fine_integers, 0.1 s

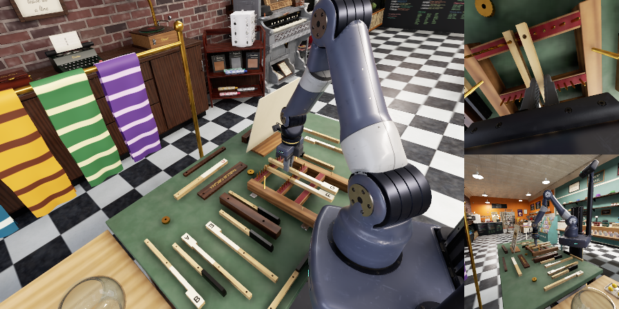R 280 -328 76, 0 0 -100, -42 -91 0, 11. Base. Camera 224 410 712, 28 -74 -61, -95 -31 -6
27960,-32820,7605,30677,-6713,47,1106,0,0,0

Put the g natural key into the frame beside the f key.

27994,-32859,6064,30666,-6740,-9,5,-5,-6,0
